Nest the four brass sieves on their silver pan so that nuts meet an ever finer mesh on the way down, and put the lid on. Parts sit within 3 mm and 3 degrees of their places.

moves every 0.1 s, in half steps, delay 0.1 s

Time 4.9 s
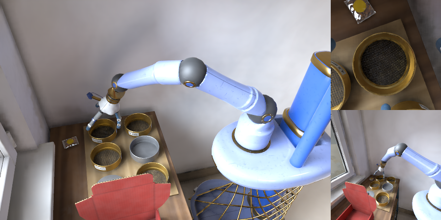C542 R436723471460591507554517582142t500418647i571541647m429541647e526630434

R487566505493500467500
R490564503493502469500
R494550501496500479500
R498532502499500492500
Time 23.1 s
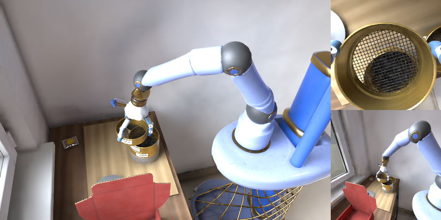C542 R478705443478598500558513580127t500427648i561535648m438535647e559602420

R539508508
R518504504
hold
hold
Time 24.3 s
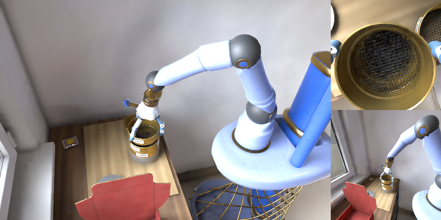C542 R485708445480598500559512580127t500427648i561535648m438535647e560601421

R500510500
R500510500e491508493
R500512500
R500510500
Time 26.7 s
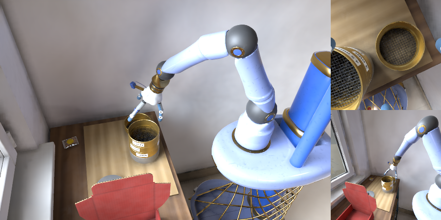C542 R482710475463592509563518575142t500418647i571541647m429541647e555601434

R476562538504506502500
R484550522
R489534511
hold
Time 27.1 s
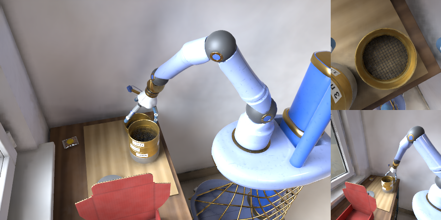C542 R477721482463592512566517573142t500418647i571541647m429541647e547606438

R498504500
R500500500500502500500
hold
hold
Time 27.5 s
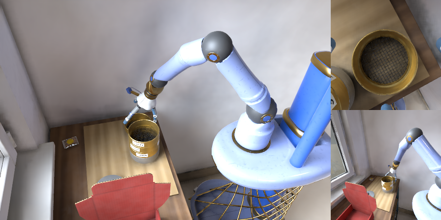C542 R477723482463592512566517573142t500418647i571541647m429541647e545608439

R496526502497500490500
R492550503494500481500
R490564503493498475500
R494560503492500477500
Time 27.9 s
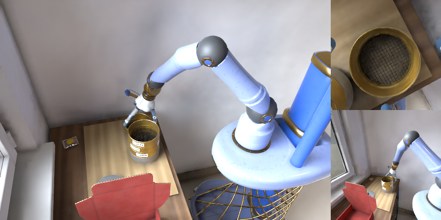C542 R476730482471595509567513573142t500418647i571541647m429541647e537616438

R496546502496500483500
R496530500
R498514500
hold
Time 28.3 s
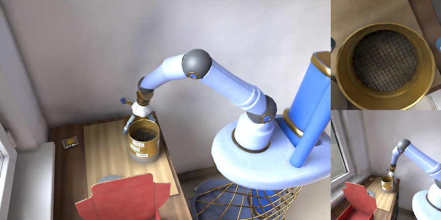C542 R475738482481598507568508573142t500418647i571541647m429541647e531622437

hold
R502500500498500500500
hold
R500498500500500500500
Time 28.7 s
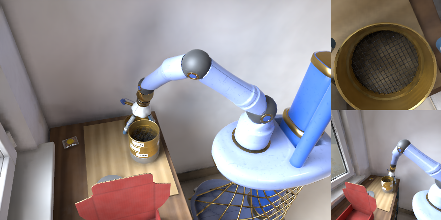C542 R475739483481598506568509572142t500418647i571541647m429541647e531622438

hold
hold
Rt500503500i497499500m503499500
Rt500509500i492496500m507496500
R500500500t500512500i490494500m510494500
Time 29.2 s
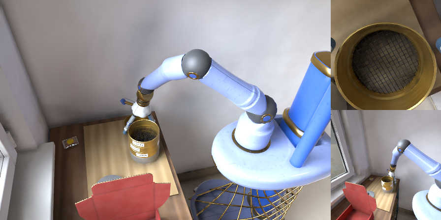C542 R475739483480598506568509573142t500420647i569540647m431540647e531622438

Rt500510499i491495499m510494499
Ri491495500m509494500
Rt500500501i495497502m505497502
Rt500506503i488493504m513493504
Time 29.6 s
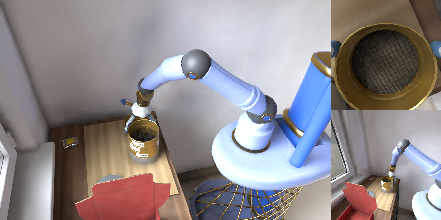C542 R475739483481598506568509573129t500427646i562536646m437536646e531622438

Rt500512504i482489504m519490504
R500498500t500513503
R500486500m518490503
R500470500
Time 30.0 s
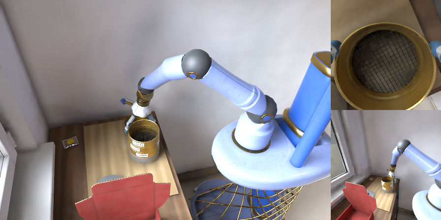C542 R475738482481598506568509573127t500427648i561535647m438535647e531622437

R502442500500498500500
R502416498500496500500
R502402496500494500500
R504398496500494500500
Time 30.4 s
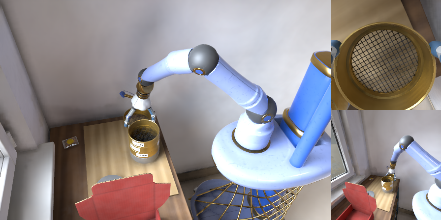C542 R475722482480598506566509574127t500427648i561535647m438535647e538614435

R505398494500492498500
R507400491500492498500
R511404475500492500500
R516412460500490500500
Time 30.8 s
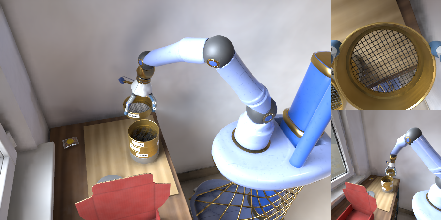C542 R477702479480598505562509578127t500427648i561535647m438535647e549606432

R521438436500486498500
R525466418500484498500
R526490406500484500500e551478471
R524504404500484500500
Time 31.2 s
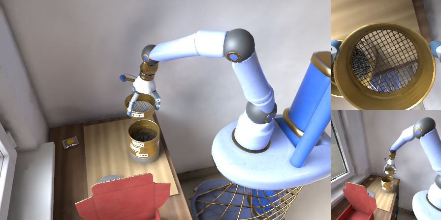C542 R482693464479598503553509584127t500427648i561535647m438535647e561599428

R518514409500486498500
R511518419498488498500i483489502m517489502
R506516442498490500500
R502510464
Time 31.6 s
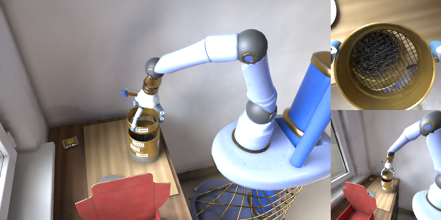C542 R485697447479598501546509589127t500427648i561535647m438535647e566598423

R502504484
hold
R500498500500498500500
hold
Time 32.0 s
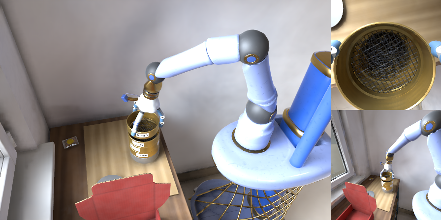C542 R485698445479598501545509589127t500427648i561535647m438535647e566598423

Ri484488502
hold
R502504500498500498500
R504510500
R502514500
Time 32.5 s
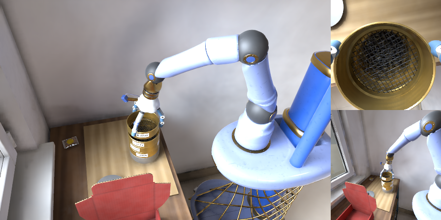C542 R485699445480598500544509589127t500427648i562535647m438535647e565598423

R502516500
R500516502
R500512502
R502510500
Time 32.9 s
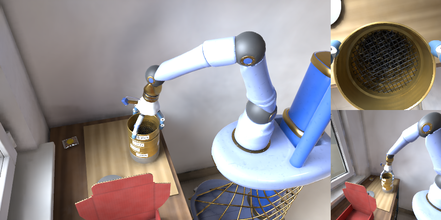C542 R485702445480598500544509589127t500427648i561534647m438535647e563599422

R502508500
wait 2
R500498500
hold
Rt500510502i488491502m513492502
Rt500503501i496497501m504497501
R500496500t500499500i501500500m499500500
R500494500t500499500i501501500m499501500
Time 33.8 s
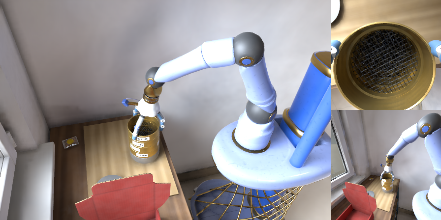C542 R485703445480598500544509589129t500426648i562535647m438535647e563599422

R500492500t500499500i501501500m499501500
R500484500502500504500t500498500i502501500m498501500
R502470500501500508500t500495500i505503500m495503500
R502452498501500512500t500494500i506504500m494504500
